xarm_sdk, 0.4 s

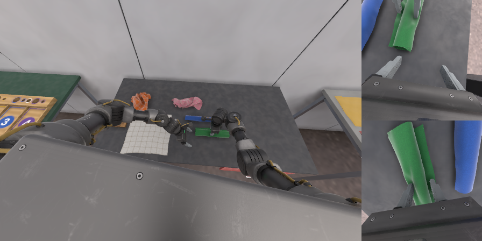R 524 -129 826, 0 0 -100, 99 11 0, 42. L 431 17 844, 8 -57 -82, -99 -15 0, 100. Base. Head 12 60. Camera 115 15 1623, 49 10 -87, 21 -98 0
right.set_servo_cartesian([524.2, -129.1, 826.2, -179.9, 0.2, 96.3])
right.set_gripper_position(326)
left.set_servo_cartesian([431.5, 17.0, 843.6, 179.8, -34.8, -81.5])
left.set_gripper_position(769)
base.move(0.0, 0.0, 0.0)
head.move(12.0, 60.0)

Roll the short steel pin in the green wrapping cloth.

right.set_servo_cartesian([521.2, -129.4, 827.3, -195.9, -0.1, 96.4])
left.set_servo_cartesian([431.4, 16.7, 843.5, 179.8, -34.8, -81.5])
base.move(-0.1, -0.1, 0.0)
